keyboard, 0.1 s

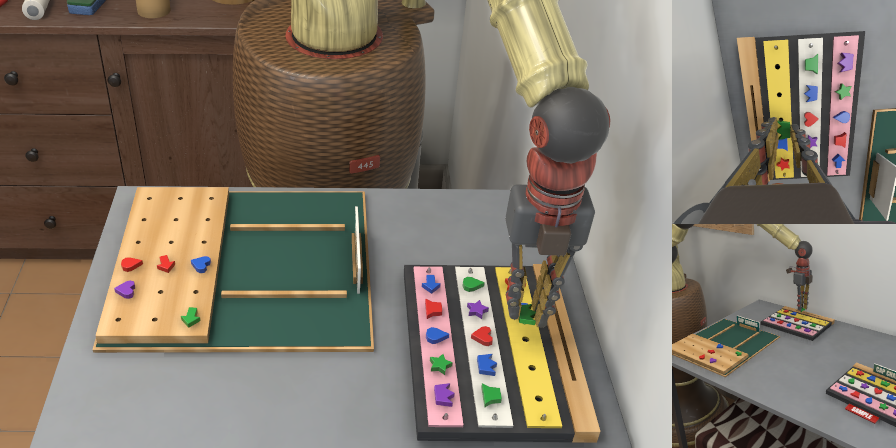R 255 783 783, -1 100 1, -100 -1 2, 20. Base. Camera 871, 0 64 77, 100 -1 0

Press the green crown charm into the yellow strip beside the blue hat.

> d1 f7 s1 x6
